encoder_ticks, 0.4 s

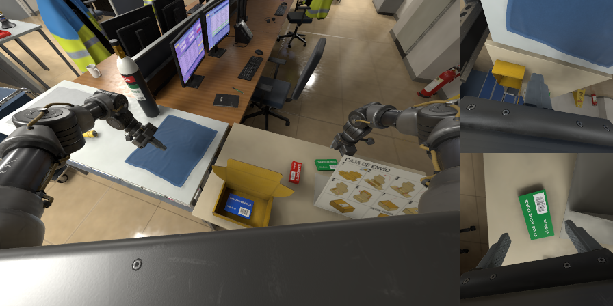R joints 79 50 -125 59 -51 5 22, 508 -597 119, -1 -16 -99, -100 8 0, 96. L joints 75 28 -104 40 -72 47 -8, 569 281 192, -23 -60 -77, 94 -35 0, 0. Torso joints 930. Base. Head -4 57. Camera 119 -6 812, 54 -4 -84, -8 -100 0
2942,2612,626,2725,1468,2106,2293,96,2901,2363,867,2498,1231,2578,1955,0,930,0,0,2048,1998,2700

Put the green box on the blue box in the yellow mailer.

2941,2621,628,2728,1466,2096,2279,96,2901,2366,874,2504,1229,2571,1957,0,929,0,0,2048,1998,2700
